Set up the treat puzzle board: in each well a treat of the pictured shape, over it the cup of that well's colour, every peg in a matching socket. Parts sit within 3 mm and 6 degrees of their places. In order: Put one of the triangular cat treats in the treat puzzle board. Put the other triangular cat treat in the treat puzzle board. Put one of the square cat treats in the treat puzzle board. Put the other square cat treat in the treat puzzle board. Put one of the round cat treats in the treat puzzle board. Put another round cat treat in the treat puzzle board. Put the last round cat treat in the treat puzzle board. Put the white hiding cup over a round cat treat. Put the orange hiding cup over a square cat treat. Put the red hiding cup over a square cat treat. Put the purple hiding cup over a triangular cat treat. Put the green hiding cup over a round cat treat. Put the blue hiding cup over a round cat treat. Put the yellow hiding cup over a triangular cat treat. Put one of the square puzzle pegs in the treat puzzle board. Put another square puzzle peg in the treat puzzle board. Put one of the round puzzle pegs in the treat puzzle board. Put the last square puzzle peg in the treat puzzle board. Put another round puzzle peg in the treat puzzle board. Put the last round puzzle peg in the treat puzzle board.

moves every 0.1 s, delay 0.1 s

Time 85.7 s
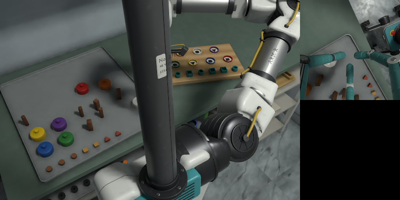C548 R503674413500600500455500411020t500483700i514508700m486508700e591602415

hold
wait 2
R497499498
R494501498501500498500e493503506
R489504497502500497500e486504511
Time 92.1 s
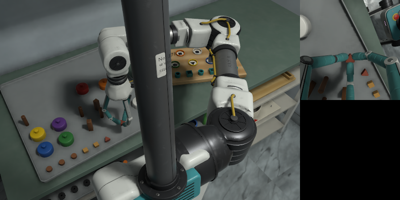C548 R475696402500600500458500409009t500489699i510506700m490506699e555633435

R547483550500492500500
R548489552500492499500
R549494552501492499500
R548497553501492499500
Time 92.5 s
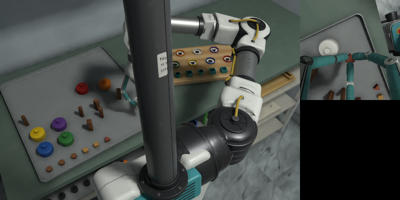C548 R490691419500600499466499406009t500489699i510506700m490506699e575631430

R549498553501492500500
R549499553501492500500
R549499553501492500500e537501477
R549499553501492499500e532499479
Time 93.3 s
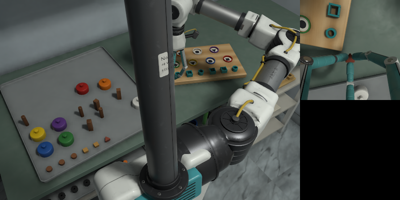C548 R522690454500600499483499401009t500489699i510506700m490506699e600632416

R549499553501492500500
R549499552501492499500
R549499552501492499500
R549499553501492499500
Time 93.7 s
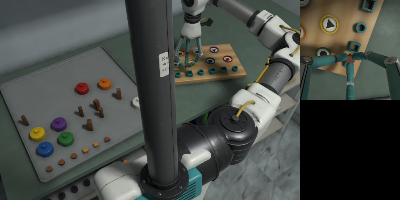C548 R538690471500600499492499400009t500489699i510506700m490506699e604633413

R549499553501492500500e494497505
R549500553501492500500
R549501552501492500500
R549504551501492499500
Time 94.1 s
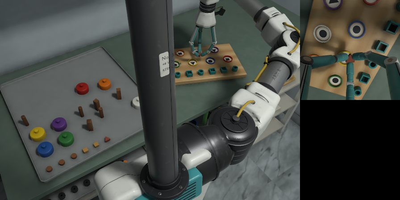C548 R554691489499600499501499400009t500489699i510506700m490506699e602632414

R546507550501492499500
R541511543502493499500
R533514535502494499500
R522515523502495499500
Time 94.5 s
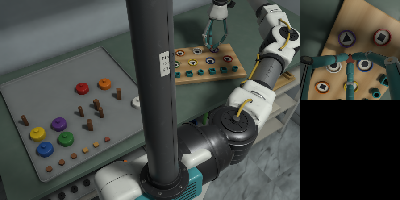C548 R569694504499600499509499400009t500489699i510506700m490506699e596632419

R512514512
R505509505
R502504500501499500500
hold
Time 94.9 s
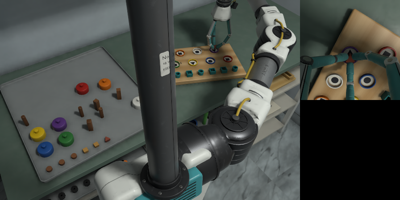C548 R573698509500600499513500401009t500489699i510506700m490506699e592633421

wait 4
R499498498
R499497498
hold
hold
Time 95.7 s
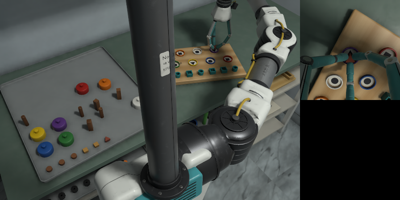C548 R573698509500600500513500401009t500489699i510506700m490506699e592633421

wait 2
R499502498500500499500
R500505498t500503499i494498498m505498498
R500507498
R500506498t500502500i496498499m504498499
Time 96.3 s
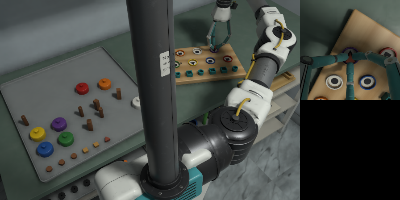C548 R573700509500600500513500401009t500489699i509506700m490506699e592633421

Rt500501500i499499500m501499500
R499502498t500499500i501500500m499500500
Rt500499500i501500500
Rt500498500i502501500m498501500
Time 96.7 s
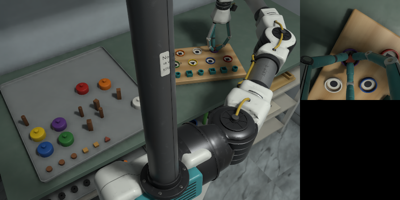C548 R573701509501600500513500401012t500488700i510506700m489507700e592634421

Rt500497500i502501500m497501500
Rt500496500i504502500m496502500
Rt500495500m495503500
Ri505503500
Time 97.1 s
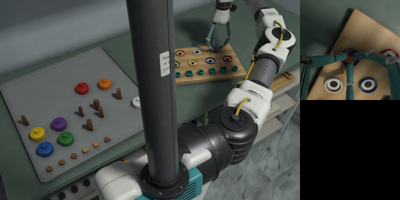C548 R573701509501600500513500401013t500487699i511507699m488507699e592634421

R499498498t500495500m495503501
R498492497
R495486493t500495501i504502501m495503502
R485479483500502500500t500497501i502501501m498501501
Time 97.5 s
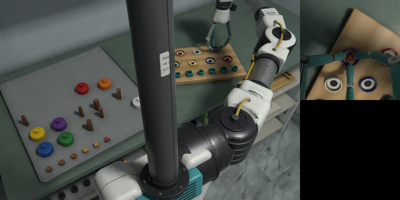C548 R573700509501600500513500401022t500483699i515509699m485509699e592634421

R474474470500503500500t500503500i496497499m504497499
R462475458500505500500t500504499i495497498m506496498
R455480450500506500500t500501500i498499500m502499500
R450487445500507500500i501501501
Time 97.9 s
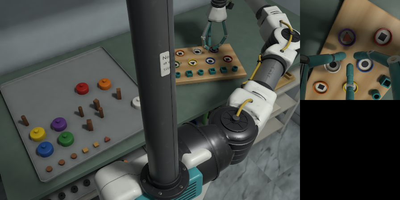C548 R564693500501600500510500400016t500485699i512507698m488507698e597632418

R449491443500508500500t500499501m498501501e515499488
R448495442499508501500
R447497442499508501500
R447499442499508501500
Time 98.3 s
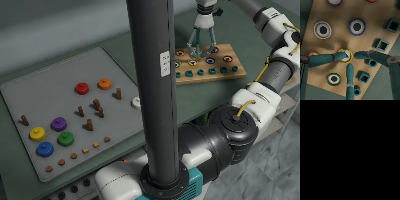C548 R546691481501600501500501400020t500483700i514508700m486508699e603632413

R447499442499508501500
R447499442499508501500
R448499442499508500500
R448499442499508500500e486499511
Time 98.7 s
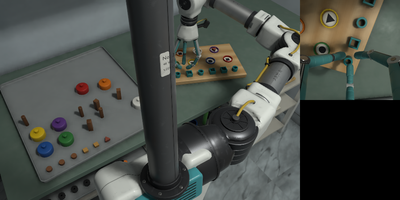C548 R529691463501600501491501400020t500484700i514508700m486508699e602633414

R448498442499508500500e483498513
R448498443499508501500e479498515
R448499443499508501500e475499517
R448499443499508501500e470499519
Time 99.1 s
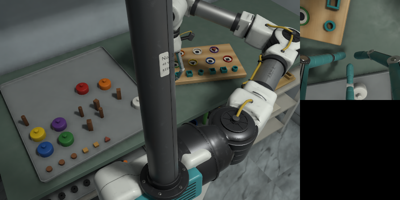C548 R514691447501600501483501401020t500484700i514508700m486508699e598632418

R447499442499508500500e464499522
R448499442499508500500e460498522
R448499442499508500500
R448499443499508501500
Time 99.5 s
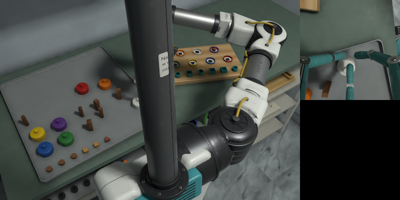C548 R497691429501600501475501403020t500484700i514508700m486508699e586631425

R448499443500508501500
R448500443500508501500
R448501442500508500500
R448504443499508500500e432497513
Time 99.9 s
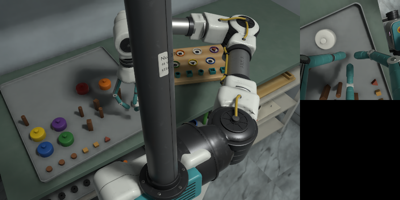C548 R478691409500600501465501406020t500484700i514508700m486508699e562630433

R450507445499508500500
R456511451499507501500
R464514458500506501500
R475515471500505501500
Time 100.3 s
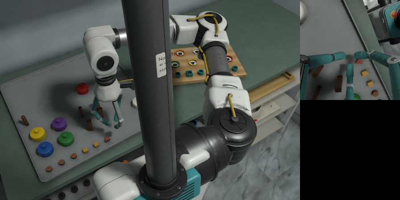C548 R465694395501600500458501409020t500484700i514508700m486508699e544629436

R486515483
R494511492
hold
hold
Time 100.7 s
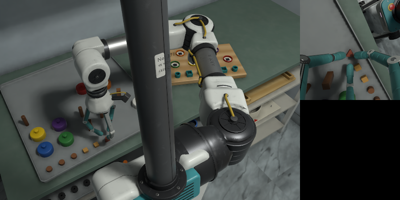C548 R460699389500600500455500411020t500484700i514508700m486508699e535632436

hold
hold
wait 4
R499505501500501500500
R499510501
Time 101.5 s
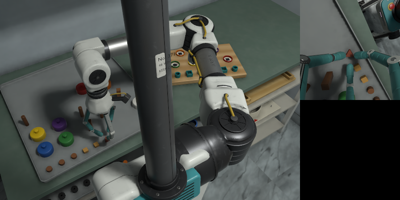C548 R460699389500600500455500411020t500484700i514508700m486508699e535632436

R499515501
R499517500
R500515499
R500511499t500503500i498499500m502499500
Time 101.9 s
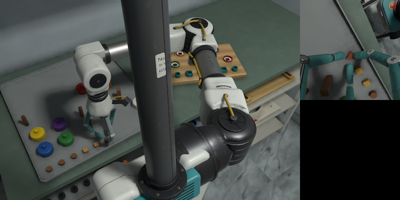C548 R460704390500600500454500411020t500484700i514508700m486508699e535634436

R500507499t500506500i496497500m504498500
R500503498i496497500
Rt500506500i496497500m504498500
R500500498t500501500i495498500m504497500
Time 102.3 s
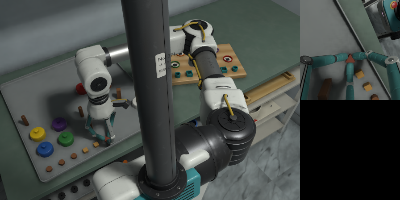C548 R460706390500600500454500411011t500489700i511506700m489506700e535636436

Rt500504498i495498498m504497498
Rm505497498
Ri496498498
hold
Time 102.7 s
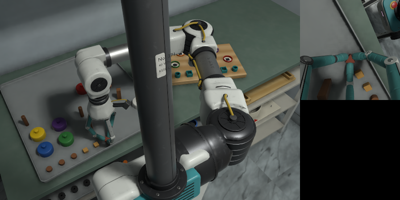C548 R460706390500600500454500411009t500490699i510506699m490506700e535636436

R500498499m504498498
R500493499
R502485501
R508474509500498500500
R517466519500497500500
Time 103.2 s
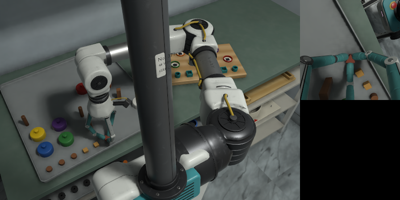C548 R460704390500600500455500411010t500490699i510506700m490506699e536635436

R528465531500494500500
R537468541500493500500
R543476547500491499500e566491493
R546482551500491499500
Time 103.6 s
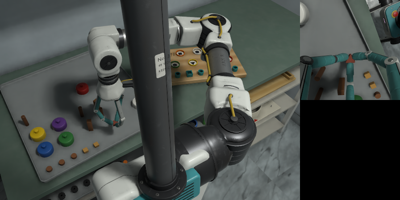C548 R469694401500600500460500408010t500490699i510506700m490506699e548631436

R547489552500491499500
R548494553501491499500
R548497553501491500500
R548498553501490500500
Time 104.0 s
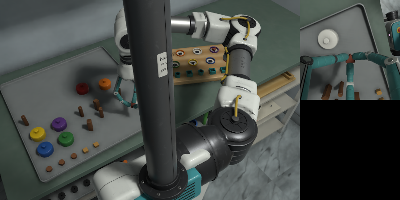C548 R484690418500600499470499405010t500490699i510506700m490506699e569630432

R548498553501490500500
R548499554501490499500i496497498
R548499554501491499500
R548499554500491499500e536501480
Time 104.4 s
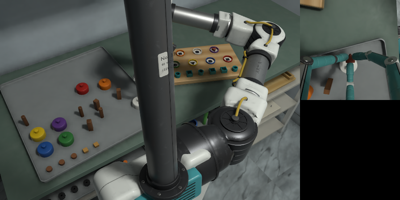C548 R502690438500600500482500402009t500490699i510506699m490506699e588632424

R548499553500491500500e531499481
R548498553501491500500
R548498553501491500500
R548498554501491500500
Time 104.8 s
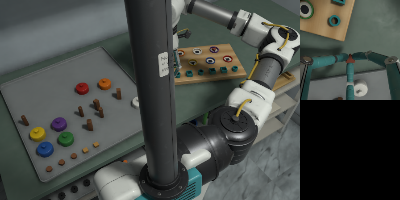C548 R517690455500600499491499400009t500490699i510506699m490506699e597632418

R548500554501490499500
R548502553501490499500
R547505552501490499500
R546508550501491500500
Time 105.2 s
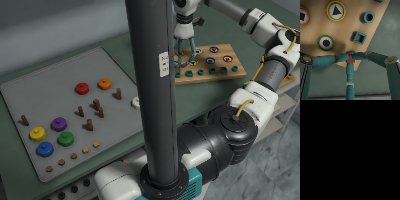C548 R533691473500600499502499400009t500490699i510506699m490506699e600633416

R541511544501492500500
R534514536501493500500
R522514524501494499500
R512513513501496499500
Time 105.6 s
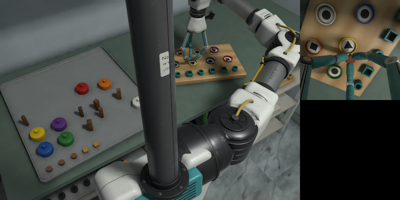C548 R545695486500600499511499401009t500490699i510506699m490506699e600634416

R505509505
hold
hold
R499499498501500500500
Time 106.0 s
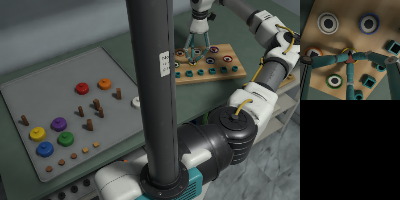C548 R546698487500600499513499401009t500490699i510506699m490506699e599634416

hold
hold
R500502498
R499506499501501500500
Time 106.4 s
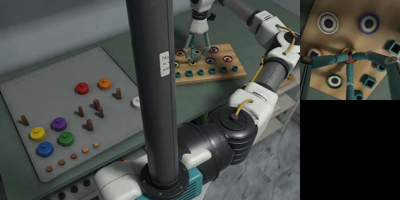C548 R546698487500600500513500401009t500490699i510506699m490506699e600634416

R499508499
R499507499t500502500m503498499
Rt500501500i499499500m501499500
R500502498t500499500i501500500m499500500
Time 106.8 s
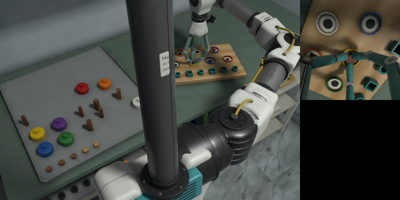C548 R546701487500600501512501401010t500489699i510505699m490506699e600635416

Ri501501500m499501500
Rt500498500i502501500m498501500
Rt500497500i502502500m498502500
Ri503502500m497502500
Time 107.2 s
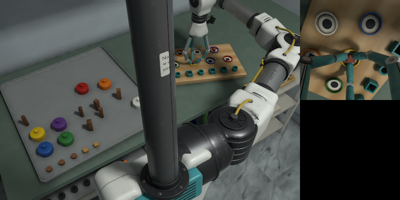C548 R546701487500600501512501401012t500488699i511506699m488507699e600635416

Rt500497500i503502500m497502500
Rt500497500i503502500m496502500
R499498499t500497500i503502501
R498493497t500497500i503502501
R495486494t500493501i506503501m494504501e499494501
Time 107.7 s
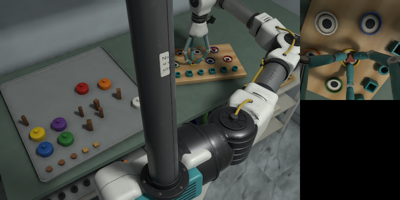C548 R546701487500600501512501401017t500486699i513508699m486508698e600635416

R485479483500498500500t500490501i508504501m492505502
R474474470500496500500t500494501i504502500m496502501
R462476458500494500500t500498500m499500500
R455480450499491500500t500501500m502499500
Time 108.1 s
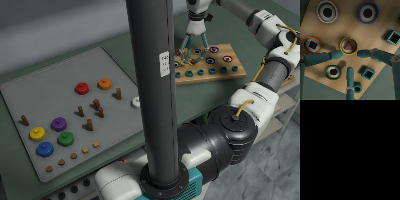C548 R541695482500600501514501401034t500477700i520511700m479512700e601633415

R451487445499490500500
R449491443499489500500
R449495442499489500500
R449497442499489500500e486498510
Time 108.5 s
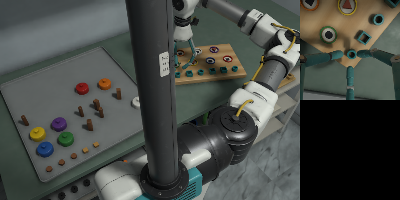C548 R523691463500600501526501404031t500478700i520511700m481511700e598633417

R448498442499489500500
R449498442499489501500
R448498442499488501500
R449499442499488501500
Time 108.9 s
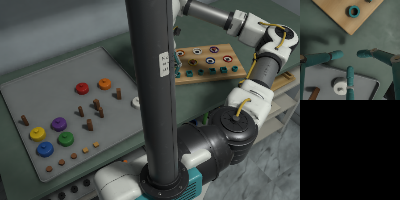C548 R506691445500600501538500408031t500478700i520511700m481511700e591632422

R448499442500489500500
R449499442500489500500e457497520
R448499441499489500500e452496520
R449499442499489500500
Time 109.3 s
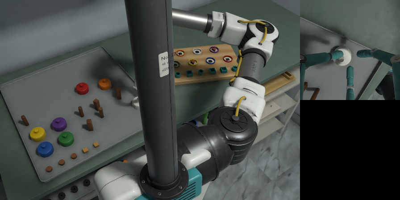C548 R490691427500600501549500413031t500478700i520511700m481511700e577631429

R449498442499489500500
R449499442500488500500
R449500442500488501500
R449501442500489501500
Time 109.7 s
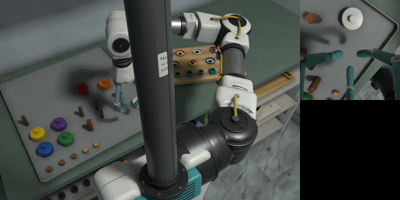C548 R475691411501600501559500419031t500478700i520511700m481511700e562630434

R449503442499489501500e431499504
R450506444499489500500
R456510450499490500500
R464513458500491500500
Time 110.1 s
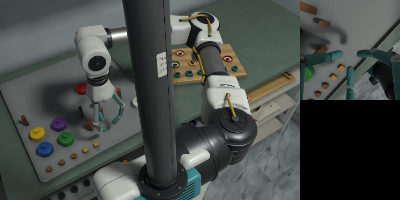C548 R457693391501600500569500428031t500478700i520511700m481511700e532630435

R475514471500493501500
R485513482500495501500
R494509491
R498505496
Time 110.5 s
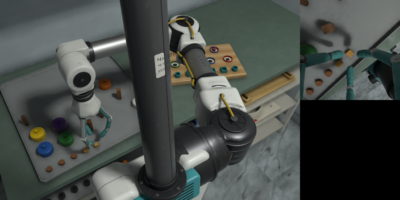C548 R451697384500600500574500432031t500478700i520511700m481511700e523631434

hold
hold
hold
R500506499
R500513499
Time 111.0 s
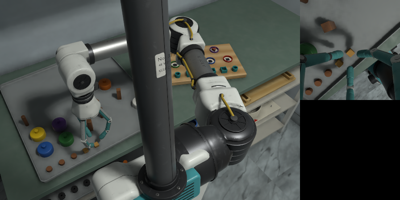C548 R451698384500600500574500433031t500478700i520511700m481511700e523632434

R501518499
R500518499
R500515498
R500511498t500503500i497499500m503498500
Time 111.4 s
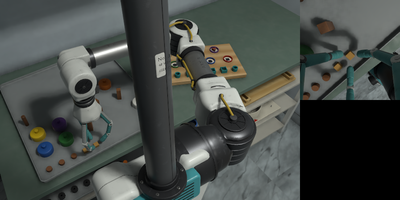C548 R451703384500600500574500433031t500478700i520511700m481511700e523635434

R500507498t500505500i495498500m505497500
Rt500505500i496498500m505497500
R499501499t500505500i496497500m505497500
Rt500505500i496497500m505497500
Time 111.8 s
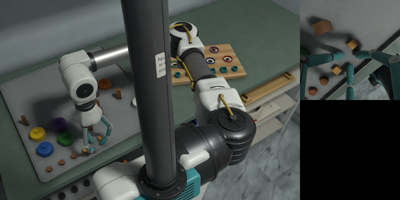C548 R451706384500600500574500433021t500483700i515509699m486508700e523637434

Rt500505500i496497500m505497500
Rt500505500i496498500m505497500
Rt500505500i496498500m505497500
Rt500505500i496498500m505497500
